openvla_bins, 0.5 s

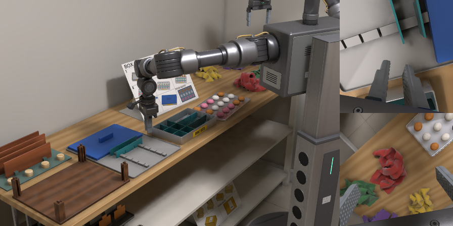R 463 -475 2495, 1 91 41, -89 19 -41, 110. L -95 70 2101, 1 91 41, -36 -38 85, 20. Camera 991, -1 -91 -41

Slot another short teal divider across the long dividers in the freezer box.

128 128 128 128 128 128 255 89 144 96 128 64 100 46
